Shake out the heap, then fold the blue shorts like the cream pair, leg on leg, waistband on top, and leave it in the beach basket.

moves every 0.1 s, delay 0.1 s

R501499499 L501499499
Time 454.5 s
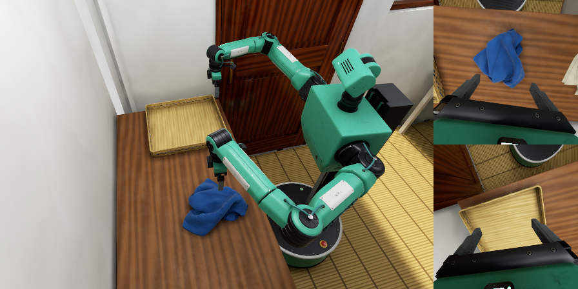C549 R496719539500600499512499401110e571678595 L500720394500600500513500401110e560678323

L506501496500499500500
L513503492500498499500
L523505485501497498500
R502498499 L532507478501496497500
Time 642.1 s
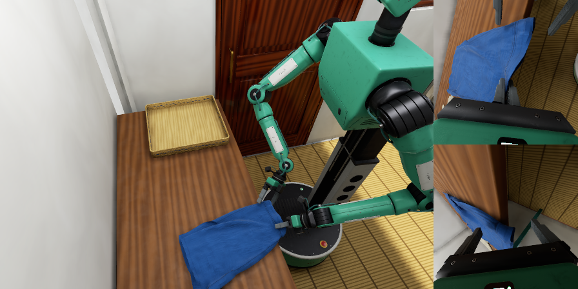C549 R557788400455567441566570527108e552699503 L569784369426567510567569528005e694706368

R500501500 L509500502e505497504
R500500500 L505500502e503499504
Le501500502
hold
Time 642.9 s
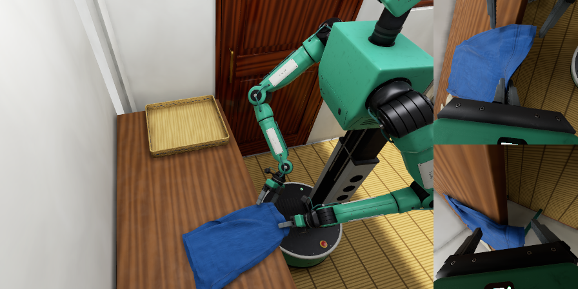C549 R557789398455567441567569527108e553700501 L571784370426567510567569527005e695706369

R496502487
R493501486
R491500487
R490499490
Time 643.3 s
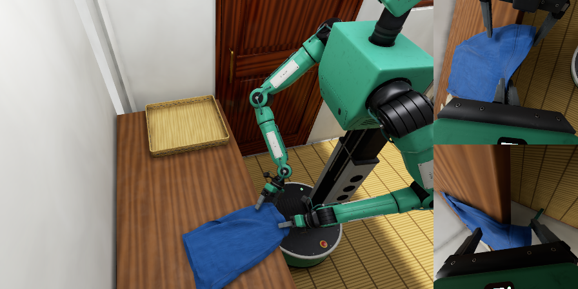C549 R555790393455567441567569527108e554700498 L571784370426567510567569527005e695706369

R492496492500500500495
R495490497
R499485500500500500484e491492500
R502482502e490491502
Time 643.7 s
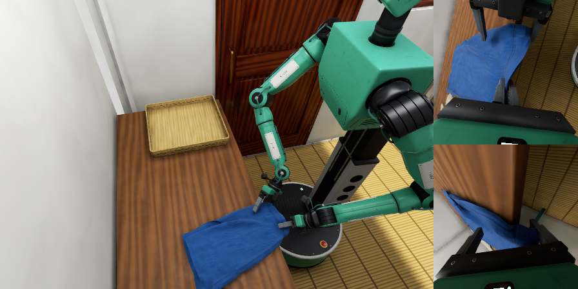C549 R552787390455567441567569528087e552698495 L571784370426567510567569528005e695706369

R505482502499500500473e492493503
R508486504
R512491505500500501478
R512496505
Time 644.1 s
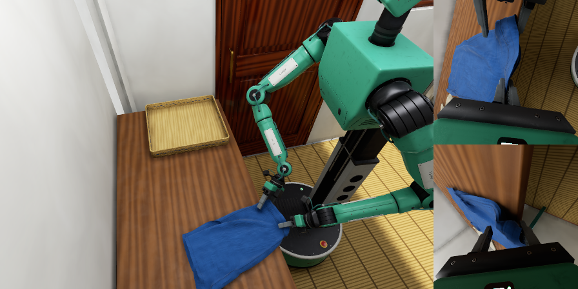C549 R555782391454567441566570527044e549696497 L571784370426567510567569528005e695706369

R510499504500500500500
R506500503
hold
hold
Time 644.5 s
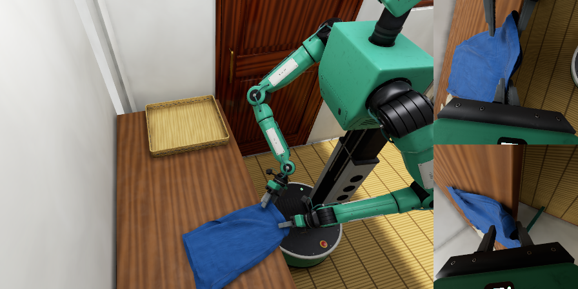C549 R557782392454567441566570527044e550697498 L571784370426567510567569527005e695706369

hold
R501501501500500500489
R500502501500500500478
R500502501
R500502501500500500478
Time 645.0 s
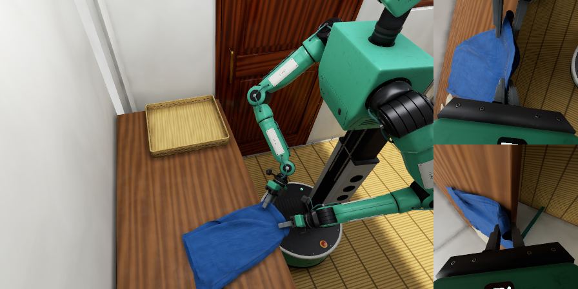C549 R557782392455567441567569527022e551697498 L571784370426567510567569527005e695706369

R501502501
R501502501
hold
hold
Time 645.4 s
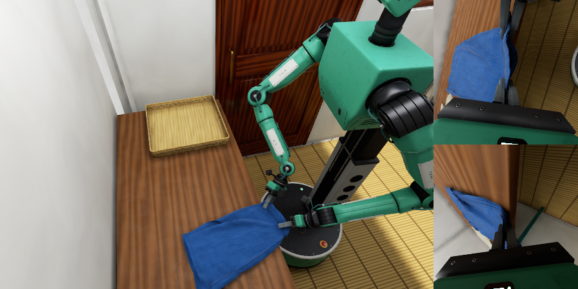C549 R557784392455567441567569527005e551698497 L571784370426567510567569528005e695706369

hold
R503496504500500499500 L502494502501500499500
R506492506501501497500 L502488504501501497500
R509486509502501496500e490491505 L503481506502501495500
R510482510502501494500e487488506 L503476508502501494500
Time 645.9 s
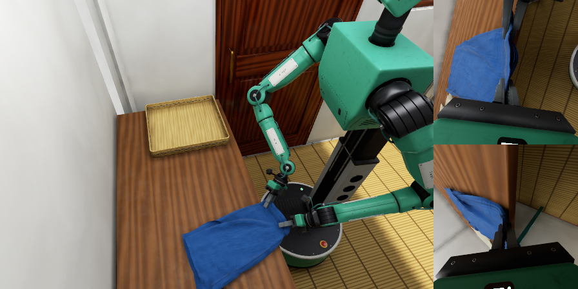C549 R558782394456569442569567528005e549696499 L571781370428569511569567528005e696705370

R507480511502501493500e486485508 L502474509503501493500
R504478510503502492500 L500474508503502492500
R501477510503502491500 L498475508503502491500
R500476509503502491500 L497475508503502491500
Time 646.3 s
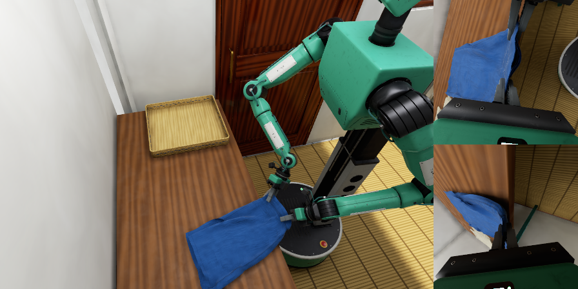C549 R561775398461574445575560528005e545691502 L572772373435574515575560529005e697705372

R498475509503502491500 L496475508503502491500
R498475509503502491500 L495475508503503491500e485510495
R498475509503502491500 L495475507504503491500
R498475508503501491500e483474503 L495474507504502491500
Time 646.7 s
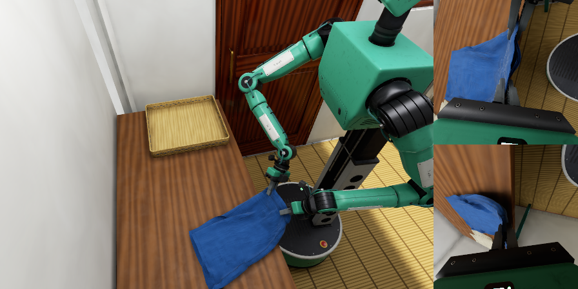C549 R560765401470581450583549528005e538683505 L570762376445581520583548529005e693708371

R498474507503501491500 L496474506503502491500
R498474506503501491500 L496474506503501491500
R499474506503501491500 L496474506503501492500
R499474506503501492500 L496474506502501492500e473512491
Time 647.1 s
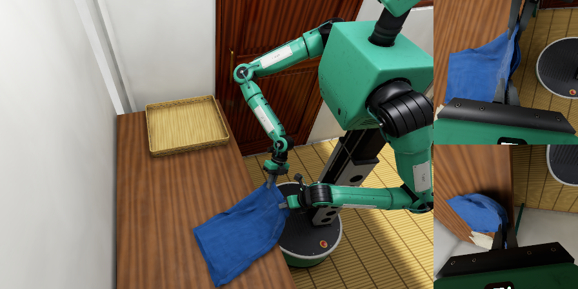C549 R559753404481587454589535529005e531671508 L568750379458587526589534530005e683713366

R498474506502501492500 L497474505502502492500e471512491
R498474505502501492500 L497474504503502491500e469511490
R498474505503501491500 L497473504503501491500e467510488
R499474505503501491500 L497473505502501492500e467506480
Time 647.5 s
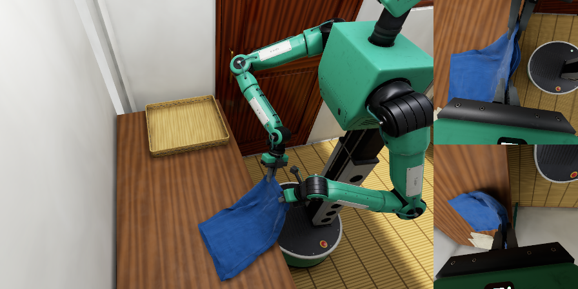C549 R558744406489590457593525528005e527663509 L566741380467590529593524529005e674716363

R499474505502501492500 L497474505502501492500e467502470
R499473505502501493500 L498473504502501492500e466499466
R499473505502500493500 L498473504503501493500e467497468
R499473505502500493500 L498473505502501494500e467495469
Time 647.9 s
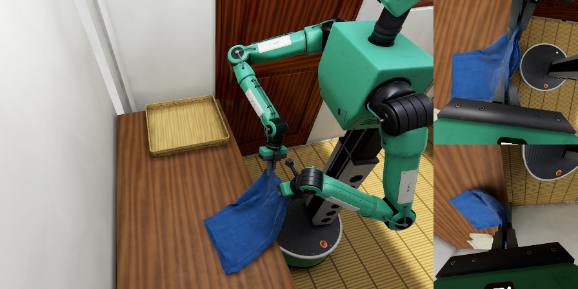C549 R557733408499592460595513527005e524653511 L564730382478592532595513528005e661717353

R499473505502501493500 L498473505502501494500e466493470
R500473505502501494500 L498473504502501493500e465492472
R500473505502500494500 L498472504502501493500e465491474
R500474505502500494500 L499473504502501494500e466489476
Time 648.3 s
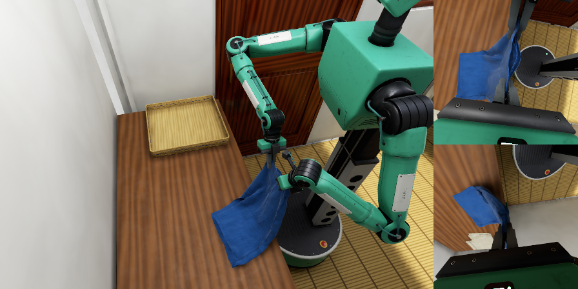C549 R556721409508593463596502527005e522643514 L563718383488593535596502527005e644714338

R500478503501500495500 L500478504502501495500e472490480
R501484503501500496500 L501484503501500496500e479493486
R501491502 L501491502501500498500e488496493
R501496502 Le495498499
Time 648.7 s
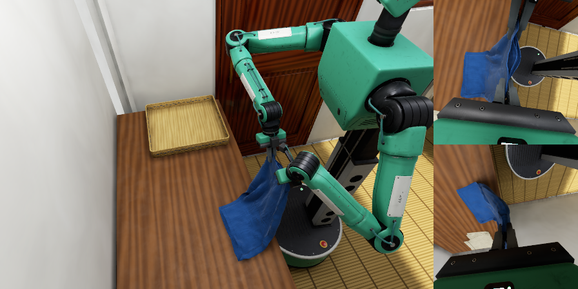C549 R556713410514593465596495527005e521639516 L563710384494593537596495527005e636710331

L501498501
hold
hold
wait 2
R500500502
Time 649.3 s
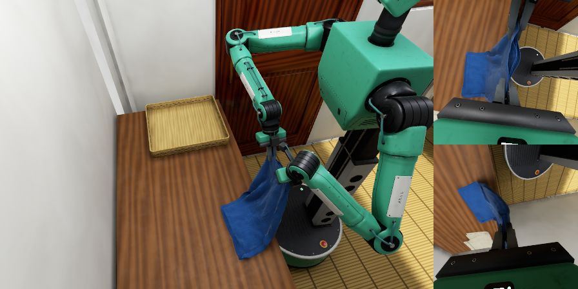C549 R556713410514593465596495527005e521639516 L562710384494592538596495527005e636710331

hold
hold
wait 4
R503497503 L502498503e497497496
R504496504 L504496504e496495492
